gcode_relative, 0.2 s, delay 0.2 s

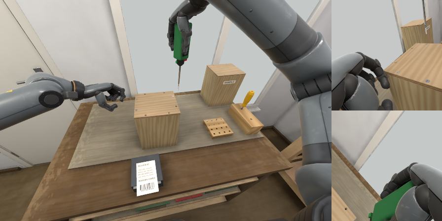R 574 -115 448, 2 -1 -100, 96 29 1, 35, tips 7 20 122, 26 69 124, 6 74 125, -15 76 121. L 540 125 253, -2 -46 -89, -82 52 -25, 8, tips 17 -30 107, 25 -64 109, 6 -44 75, -13 -40 66. Base. Head -8 43. Camera 133 -11 575, 73 -10 -68, -14 -99 0

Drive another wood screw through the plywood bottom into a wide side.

T1 G91 G1 X7.7 Y44.1 Z-0.1 A0.0 B0.0 C0.0 S20.1
T2 G91 G1 X0.0 Y0.0 Z0.0 A0.0 B0.0 C0.0 S7.8
